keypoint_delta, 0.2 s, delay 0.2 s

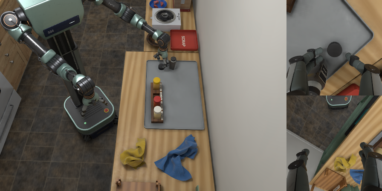R -291 1174 686, 0 100 0, 81 0 59, 126, tips 0 -75 146, 12 74 147, -12 74 147. L 126 1387 1217, 0 100 0, -57 0 82, 58, tips 0 38 145, 12 -37 147, -12 -37 146. Base. Camera 2309, -1 83 55, 100 1 0

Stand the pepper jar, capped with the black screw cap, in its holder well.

R500500500i500500500m500500500 L498514500500500505505500498t500500500i500500500m500500500 B500500500
